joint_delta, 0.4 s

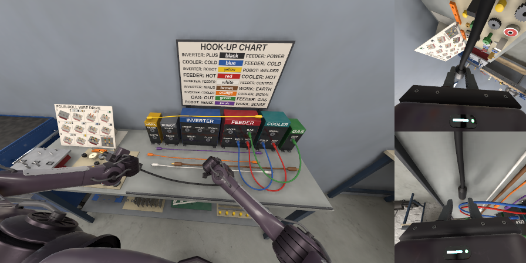R joints 38 -1 -64 61 4 -105 121, 527 -47 933, 19 -60 -78, 96 28 2, 36. L joints 16 86 -61 112 19 -94 143, 393 584 1078, 23 93 -30, -89 7 -45, 23. Torso joints 889. Base. Camera 134 30 1608, 71 24 -66, 32 -95 0

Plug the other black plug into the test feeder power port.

R525441494345510548514495 L501502499503498498503477 B500500500
